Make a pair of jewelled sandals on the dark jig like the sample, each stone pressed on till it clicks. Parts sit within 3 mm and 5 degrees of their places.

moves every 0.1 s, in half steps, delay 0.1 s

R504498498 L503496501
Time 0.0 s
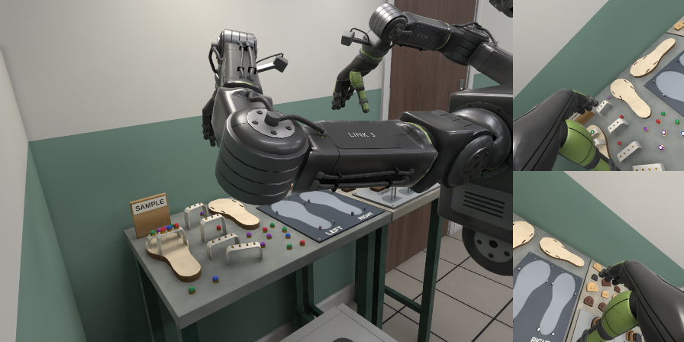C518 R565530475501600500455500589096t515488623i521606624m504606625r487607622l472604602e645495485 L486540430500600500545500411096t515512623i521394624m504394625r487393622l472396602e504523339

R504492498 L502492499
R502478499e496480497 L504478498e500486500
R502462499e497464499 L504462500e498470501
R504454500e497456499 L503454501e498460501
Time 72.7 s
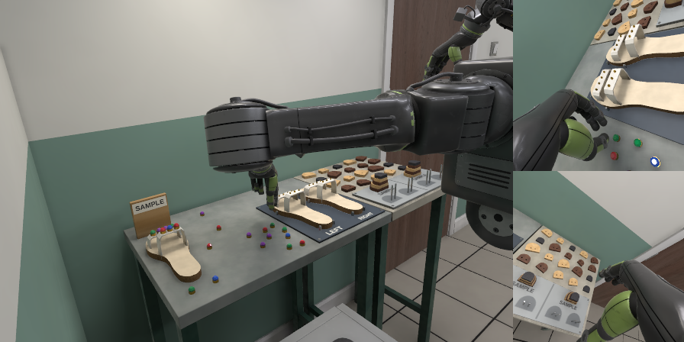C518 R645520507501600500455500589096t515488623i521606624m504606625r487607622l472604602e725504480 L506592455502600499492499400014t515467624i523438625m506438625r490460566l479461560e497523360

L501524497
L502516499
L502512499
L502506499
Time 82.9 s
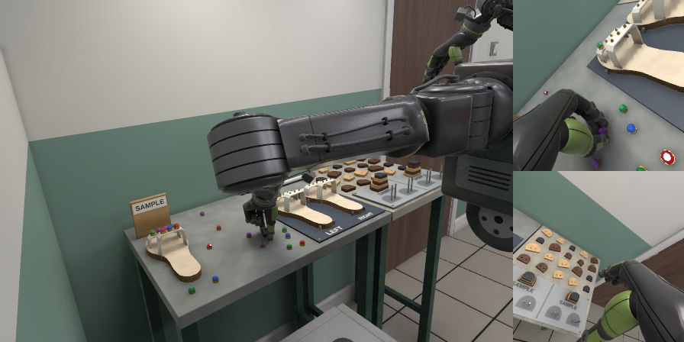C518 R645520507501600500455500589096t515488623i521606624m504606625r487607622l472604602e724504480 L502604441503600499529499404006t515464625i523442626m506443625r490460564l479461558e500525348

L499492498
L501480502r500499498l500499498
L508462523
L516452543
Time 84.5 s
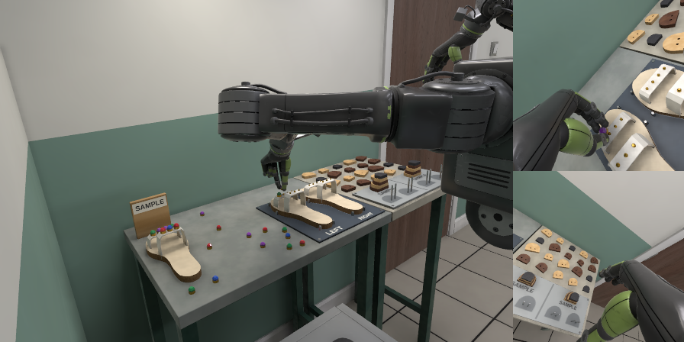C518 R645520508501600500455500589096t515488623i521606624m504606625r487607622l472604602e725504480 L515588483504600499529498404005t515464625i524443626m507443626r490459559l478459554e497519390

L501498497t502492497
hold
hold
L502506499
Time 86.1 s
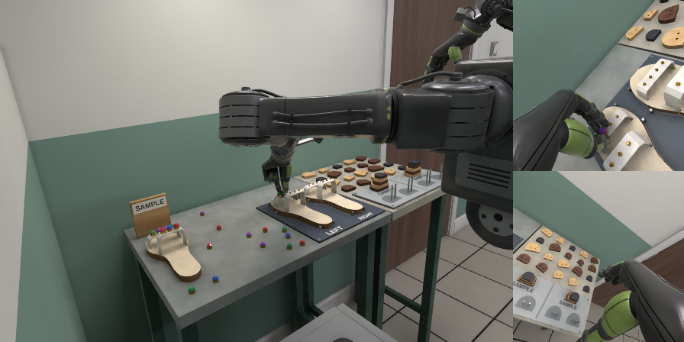C518 R645520508501600500455500589096t515488623i521606624m504606625r487607622l472604602e725504480 L516591483503600500529499404010t515466625i524441626m507441626r490459559l478459554e497521390

L500488500t500503500i500495499l500500502
L499482503502500499500i500498500m500498500l500500503
L498478508503500496500r500500502l500500502
L495484516503500494500i499501500l500500502
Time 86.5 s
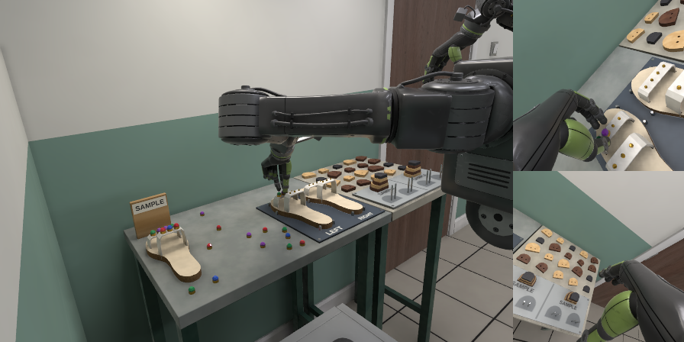C518 R645520507501600500455500589096t515488623i521606624m504606625r487607622l472604602e725504480 L515588484504600501529499404017t515469625i524437626m507437626r490459562l478459557e497520390

L493492522502500492500m499501500r500500502
L496500514r500500502
L499506503l500501501
L501512497r500500502
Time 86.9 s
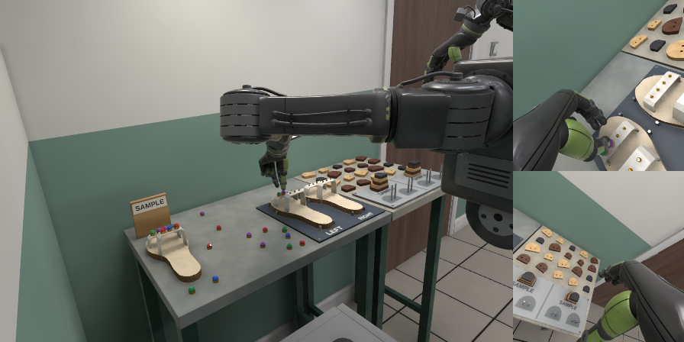C518 R645520508501600500455500589096t515488623i521606624m504606625r487607622l472604602e725504480 L515588488508600501529499404016t515469625i523438625m506437626r490459564l478460558e498520392

L500516496r500501501
L500520496t500499500r500501501l501500501
L498522496r500501501l501501501
hold
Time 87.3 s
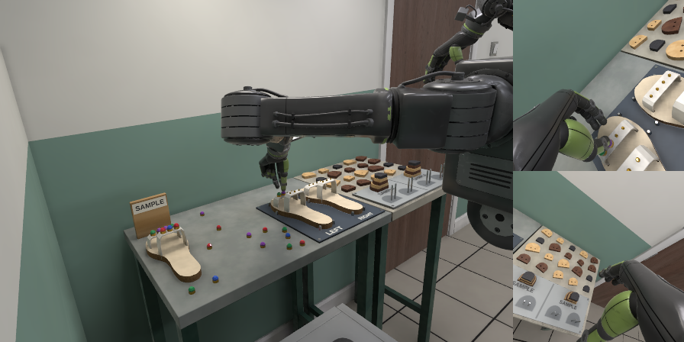C518 R646519507500600500455500589096t515488623i521606624m504606625r487607622l472604602e725504480 L515588488507600502529500404016t515468624i523438625m506438626r490460566l479460559e498521392

hold
hold
L498520496
L498502496t500501500
L498484496e500488496
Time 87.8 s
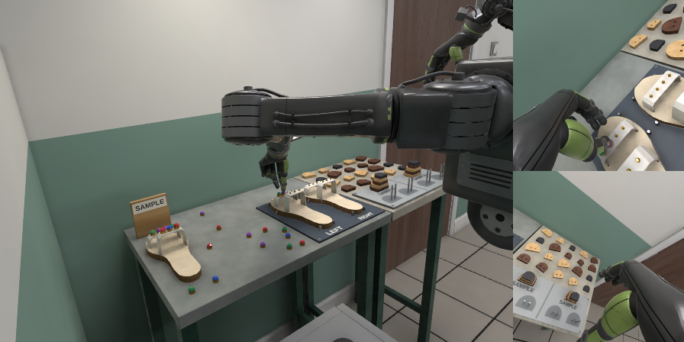C518 R645520507501600500455500589096t515488623i521606624m504606625r487607622l472604602e725504480 L515588487508600501529499404015t515468624i523438625m506438626r490460566l479461560e498521392

L497480499e500488496
Le499494494
hold
Lt500499500
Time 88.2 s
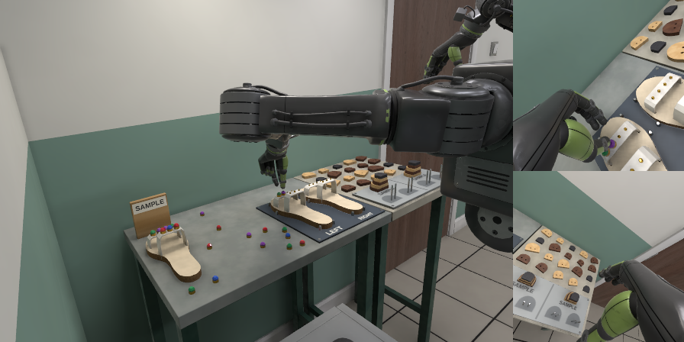C518 R645520507501600500455500589096t515488623i521606624m504606625r487607622l472604602e724505480 L514586488508600502529499404017t515469624i523438625m506438626r490460566l479461560e498519392

L501496497
L501488497
L497480495
L486484473
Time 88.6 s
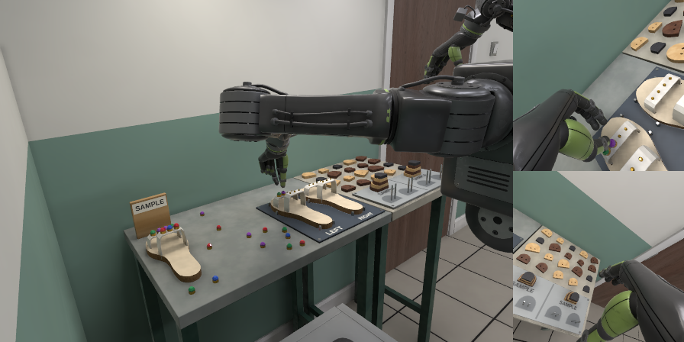C518 R645520508501600500455500589096t515488623i521606624m504606625r487607622l472604602e724505480 L514584487508600502529499404016t515468624i523438625m506438626r490460566l479461560e498518391

L472494447501500502500
L458508425499500503500
L451520413
L450526409499500503500e498510411
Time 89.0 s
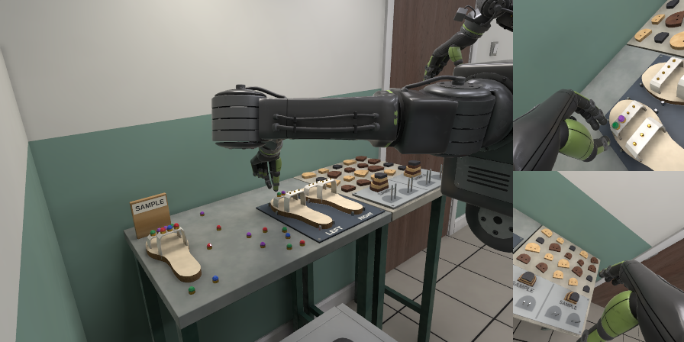C518 R645520507501600500455500589096t515488623i521606624m504606625r487607622l472604602e724505480 L506585472506600501529500404016t515468624i523438625m506438626r490460566l479461560e496520375

L447528408499500503500e504508414
L448528410497500504500
L451528413
L458526425
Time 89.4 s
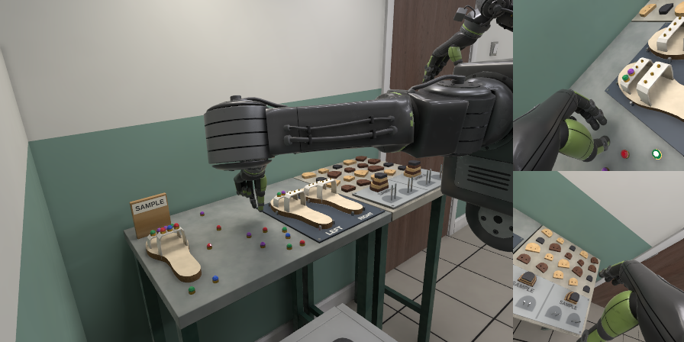C518 R645520507501600500455500589096t515488623i521606624m504606625r487607622l472604602e724505480 L494592452504600500529499404016t515468624i523438625m506438626r490460566l479461560e497522356

L468526440498500501500
L481526465
L493522486
L498510496
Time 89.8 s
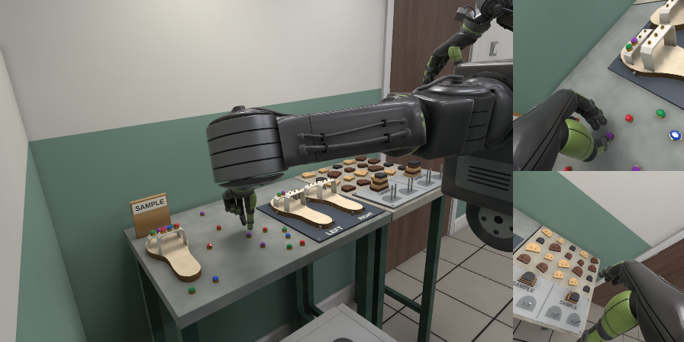C518 R645520507501600500455500589096t515488623i521606624m504606625r487607622l472604602e724505480 L489598444503600500529499404016t515468624i523438625m506438626r490460566l479461560e499524349

L503502501
hold
hold
hold
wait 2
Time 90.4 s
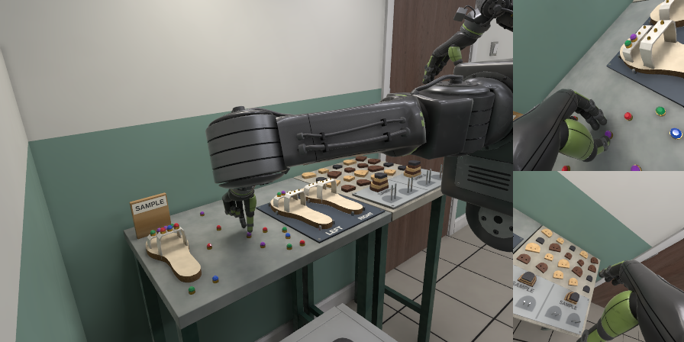C518 R645520507501600500455500589096t515488623i521606624m504606625r487607622l472604602e724505480 L489598444503600499529499404016t515468624i523438625m506438626r490460566l479461560e499524349

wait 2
L502508499
L501520497
L499524498
L499522498t500495500i500505500m500506500
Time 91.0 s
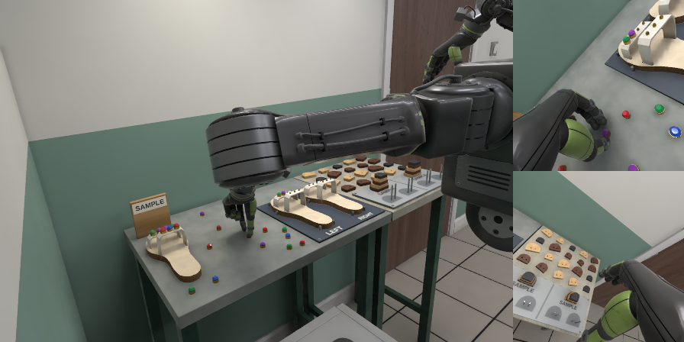C518 R645520507501600500455500589096t515488623i521606624m504606625r487607622l472604602e724505480 L489602444503600499529499404016t515468624i523438625m506438626r490460566l479461560e499525351

L501514497
L502504499t500495500i500505500m500506500
Lt500495500i500506500m500506500
Lt500499499i500501499m500501499
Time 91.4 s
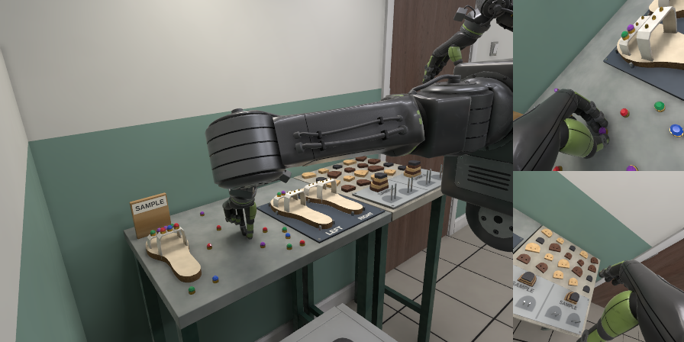C518 R645520507501600500455500589096t515488623i521606624m504606625r487607622l472604602e724505480 L489604444503600500529499404007t515465625i524443626m506443626r490460566l479461560e499525351

Lt501494498i500502499m500502498r500500499l500500499
Lr500500497l500500497
Lt501493498i499503499m500503499l501500497
Lr500500497
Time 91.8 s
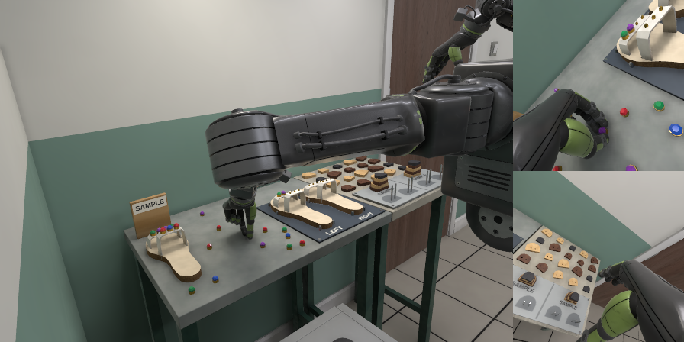C518 R645520507501600500455500589096t515488623i521606624m504606625r487607622l472604602e724505480 L489604444503600500529499404006t515464624i524443625m506443625r490460564l479461557e499525351

L502492499r500500497l500499498
L502480499
L506458506
L514442518t500495499r499499499l500499499
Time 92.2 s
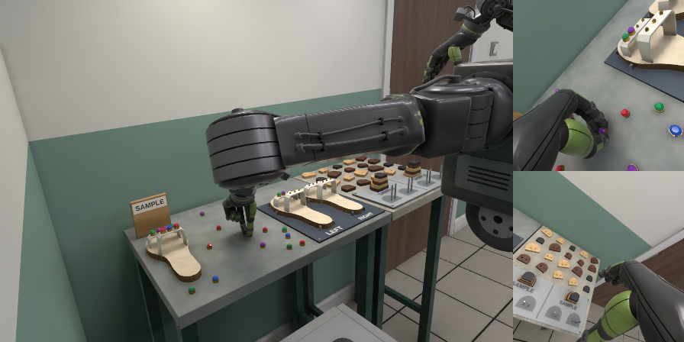C518 R645520507501600500455500589096t515488623i521606624m504606625r487607622l472604602e724505480 L489600444503600499530499404006t515464624i523443625m506443625r491460561l479460555e499524350

L530438540
L546444562
L555458575e486482573
L558470580e488478583
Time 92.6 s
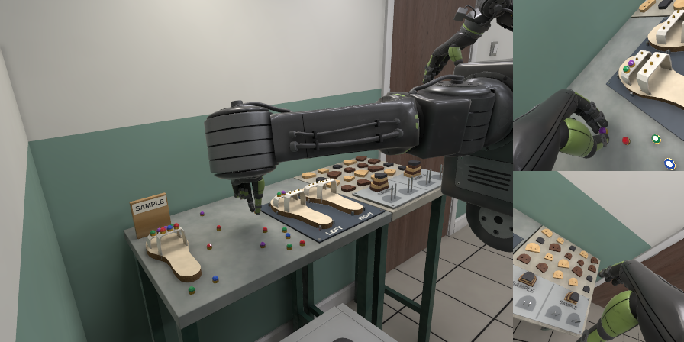C518 R645520507501600500455500589096t515488623i521606624m504606625r487607622l472604602e724505480 L498588456503600500530499404006t515464625i523443625m506443625r490459560l478459555e497522359

L559474582
L559476582
L561474581501500502500
L558480576
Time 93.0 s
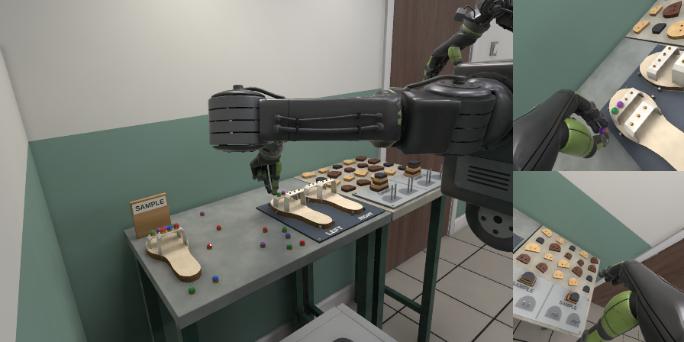C518 R645520508501600500455500589096t515488623i521606624m504606625r487607622l472604602e724505480 L511583475503600499530499404006t515464625i523443625m506443625r490459560l478459555e496518380

L546500562
L533518546e512502561
L519524524e509502538
L507520505
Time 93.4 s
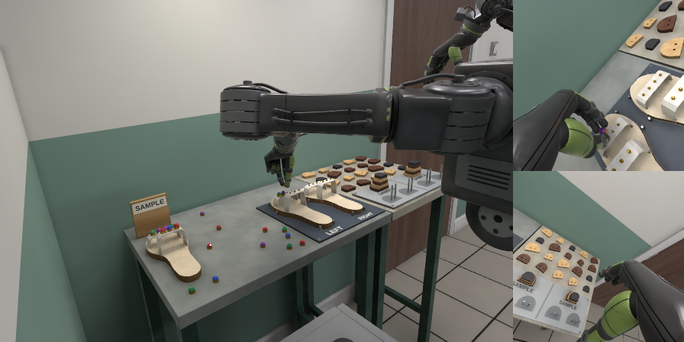C518 R645520508501600500455500589096t515488623i521606624m504606625r487607622l472604602e724505480 L519586486503600499529499404006t515464625i523443625m506443625r490459560l478459555e498518393

L501512497
hold
hold
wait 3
L498498496
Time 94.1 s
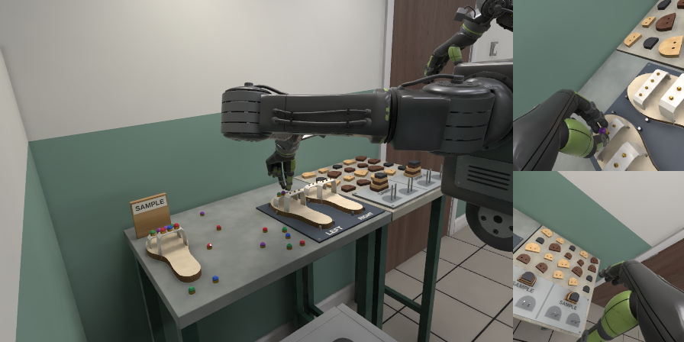C518 R645520508501600500455500589096t515488623i521606624m504606625r487607622l472604602e724505480 L519588486503600500530499404006t515464625i523443625m506443625r490459560l478459555e498519393

hold
hold
hold
L502506499
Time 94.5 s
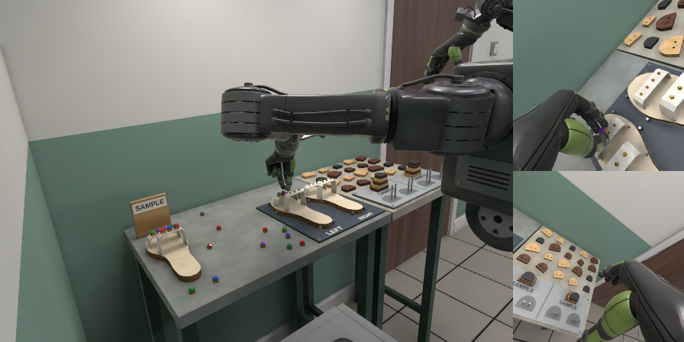C518 R645520507501600500455500589096t515488623i521606624m504606625r487607622l472604602e724505480 L519588486503600500530499404006t515464625i523443625m506443625r490459560l478459555e498519393

L504512500
L504514498499500498500
L501512497
hold
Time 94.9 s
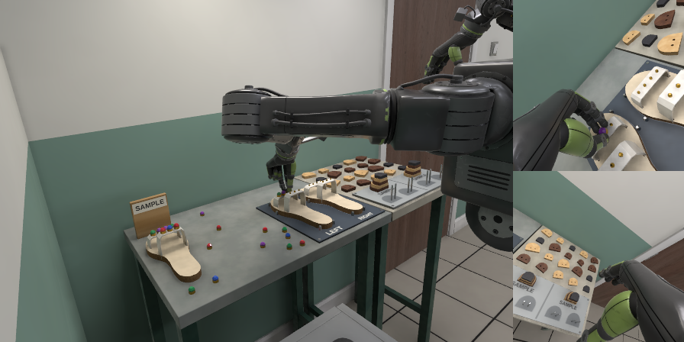C518 R645520508501600500455500589096t515488623i521606624m504606625r487607622l472604602e724505480 L519591486503600499529498404006t515464625i523443625m506443625r490459560l478459555e498520394

hold
Lt500495499i500502500m500502500r500499499
Lt500499500i500501500m500501500r500499500
L499498498t500501500i500499500m500499500r500501500
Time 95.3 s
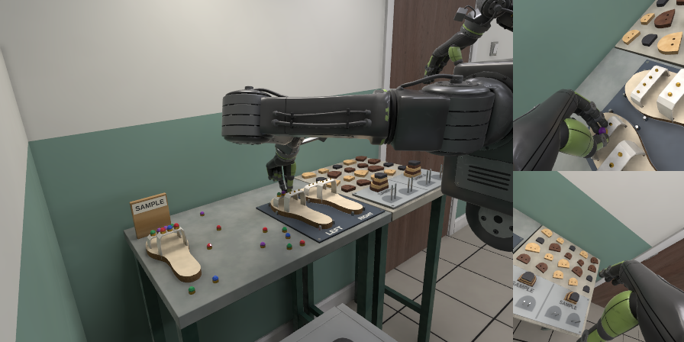C518 R645520507501600500455500589096t515488623i521606624m504606625r487607622l472604602e724505480 L519591486503600499529498404006t515464625i524443626m506443626r490459560l478459554e498521394

Lt500503500i500497500m500497500r500501500
L501494497t500505500i500495500m500495500
L502490499m500496500
L500482504502500499500t500502500i500498500m500497500r500500502l500500501
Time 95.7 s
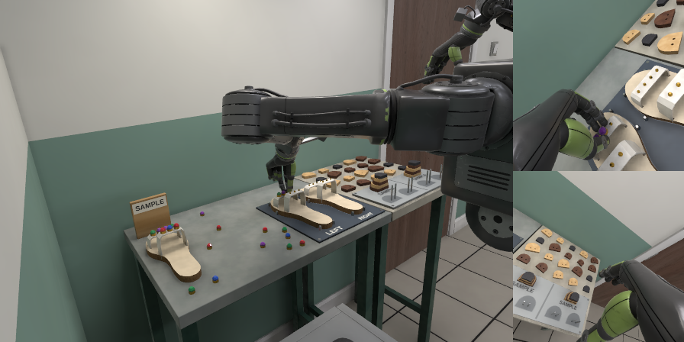C518 R645520508501600500455500589096t515488623i521606624m504606625r487607622l472604602e724505480 L519590486503600499530498404015t515469625i524438626m506439626r490460560l478459554e498520394

L498476508503500496500r500499503l500500502
L492482515503500494500r500500504
L491494521503500494500r500499503l500500502
L496502514r500500502
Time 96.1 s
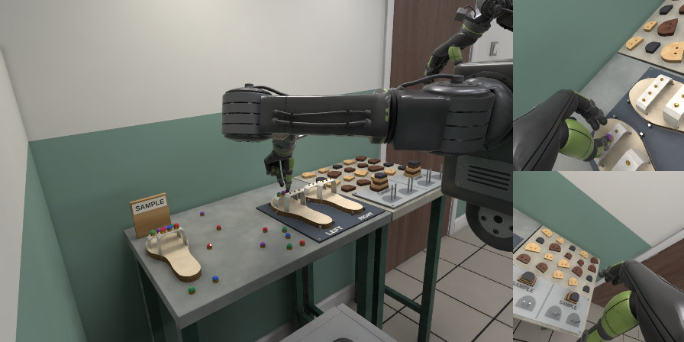C518 R645520507501600500455500589096t515488623i521606624m504606625r487607622l472604602e724505480 L518587489507600501529499404016t515469625i524438626m506438626r490459564l478459557e499520395

L499504503502500499500r500500502l500500501
L501510497l500500501
L501516497
L500522496
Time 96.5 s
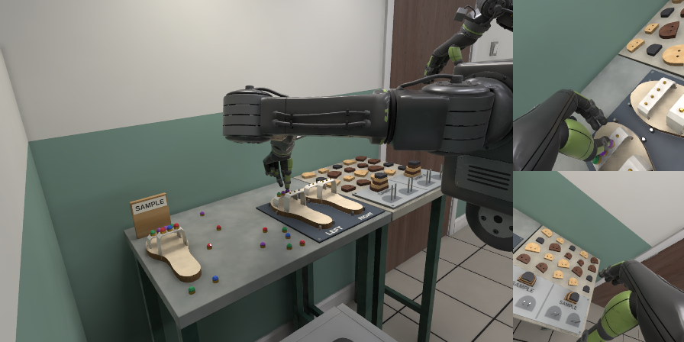C518 R645520507501600500455500589096t515488623i521606624m504606625r487607622l472604602e724505480 L518588490508600502529500404016t515469625i524438626m506438626r490459566l478459558e499521395

L500522496t501500500l501501501
L498524496
L499524498
Lt501500500
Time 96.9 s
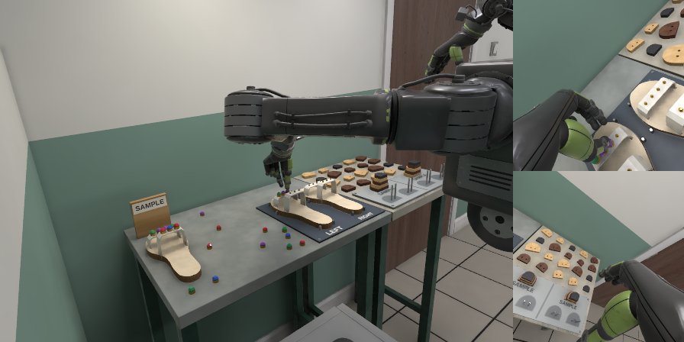C518 R646520507500600500455500589096t515488623i521606624m504606625r487607622l472604602e724505480 L518588490508600502529500404016t514469624i524438626m506438626r490459566l479460559e499521395

L498520496l500501501
L498502496
L498484496
L501480497
hold
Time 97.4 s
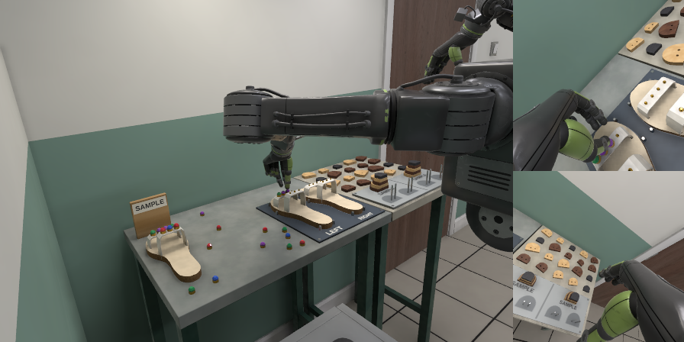C518 R645520508501600500455501589096t515488623i521606624m504606625r487607622l472604602e724505480 L518587490508600501529499404016t515469624i524438626m506438626r490459566l478461560e499520395

hold
hold
L500488500e501490502
L498476496e500482496
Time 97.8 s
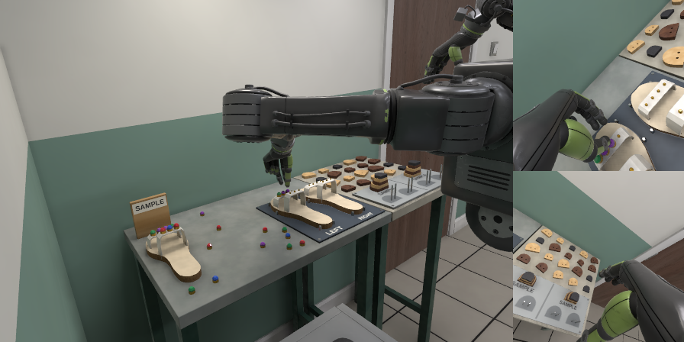C518 R645520507501600500455500589096t515488623i521606624m504606625r487607622l472604602e724505480 L518586490508600502529499404016t515469624i524438626m506438626r490459566l478461560e499519395

L498466479500496500500
L496466454498492501500
L493480427497488504500
L491504403497486504500
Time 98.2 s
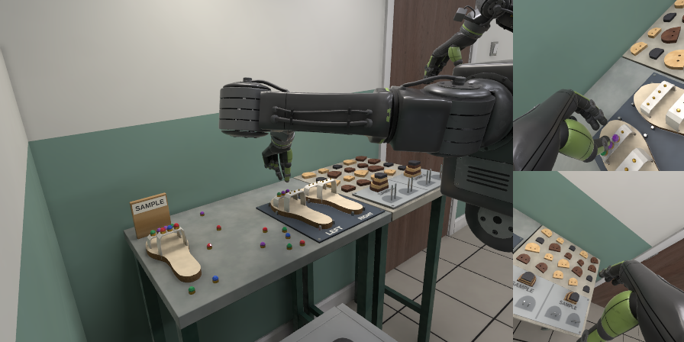C518 R645520508501600500455500589096t515488623i521606624m504606625r487607622l472604602e724505480 L517579484507600502533499406016t515469624i524438626m506438626r490459566l478461560e497517386

L489518395497484504500
L490522396496482502500
L491532401496482502500
L493544411499486503500
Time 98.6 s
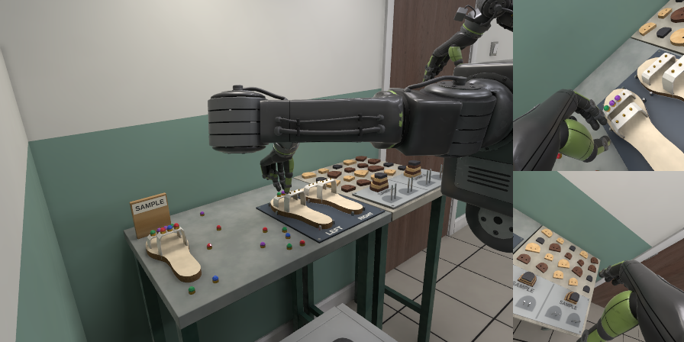C518 R645520507501600500455500589096t515488623i521606624m504606625r487607622l472604602e724505480 L515584461504600501545499411016t515469624i524438626m506438626r490459566l478461560e496521366

L495554435498490501500e506516452
L497558461498494501500e504510482
L501546484
L502530495
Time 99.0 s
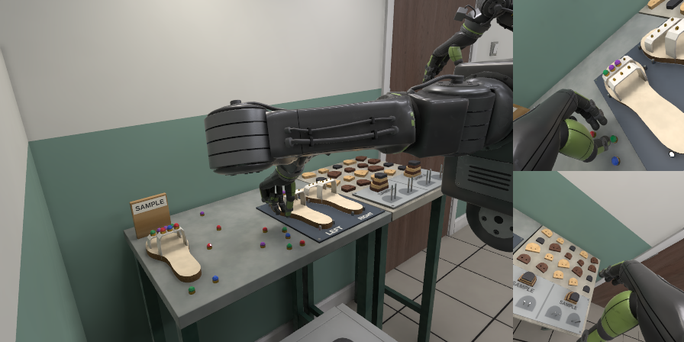C518 R645520507501600500455500589096t515488623i521606624m504606625r487607622l472604602e724505480 L514596448503600500551499414016t515469624i524438626m506438626r490459566l478461560e497524360

hold
L501502497
hold
hold
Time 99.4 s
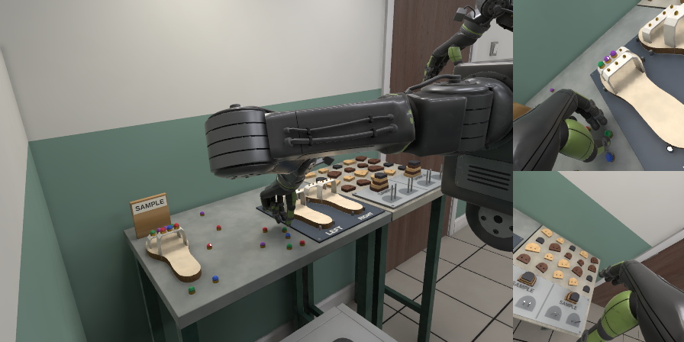C518 R645520507501600500455500589096t515488623i521606624m504606625r487607622l472604602e724505480 L514598448503600500551499414016t515469624i524438626m506438626r490459566l478461560e497524360

L500508500500498500500
L497520499
L497526499
L502524499t500496500i500506500m500506500
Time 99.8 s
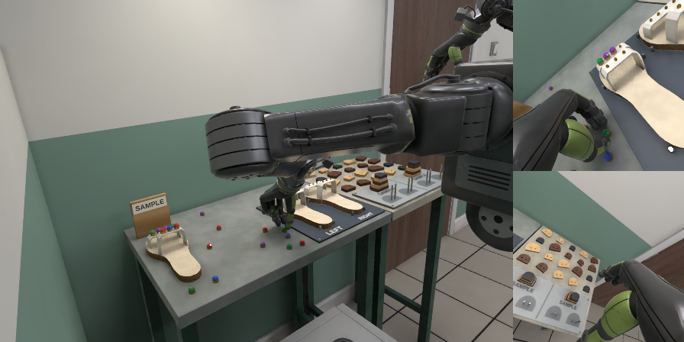C518 R645520507501600500455500589096t515488623i521606624m504606625r487607622l472604602e724505480 L513602448503600500552498415016t515469624i524438626m506438626r490459566l478461560e496525361

L502514499
Lt500496500i500506499m500506499
L501502497t500496500i500507500m500506500
Lt500501500i500502500
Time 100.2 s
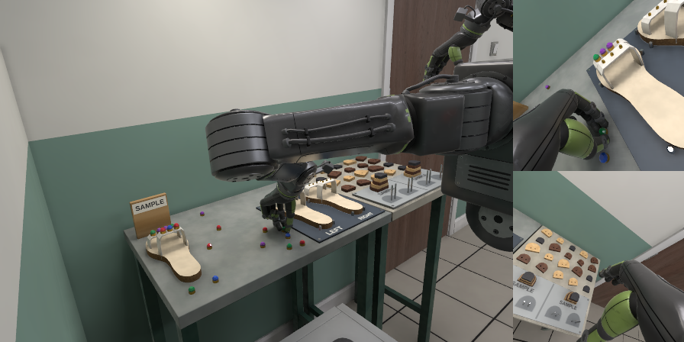C518 R645520507501600500455500589096t515488623i521606624m504606625r487607622l472604602e724505480 L513604449503600500552499414007t515466625i524444626m506443626r490459566l478461560e496526362

Lt500496499i499502499m500501499l501500499
Lt500493498m500501498r500500497l501499498
Lt500491498i499503499m500502499l501500497
Lr500500497
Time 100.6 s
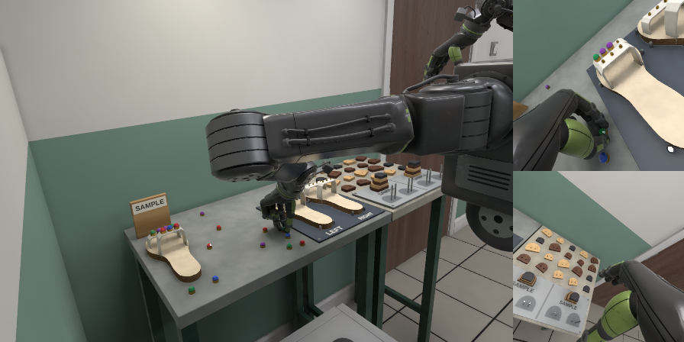C518 R645520507501600500455500589096t515488623i521606624m504606625r487607622l472604602e724505480 L513604449503600500552499414006t515465624i524445626m506444625r490459564l479461558e496526362

L501492497r500500497l500500498
L501480497l500499498
L499458498
L500438500t501494498m500504498r500499498l500499498
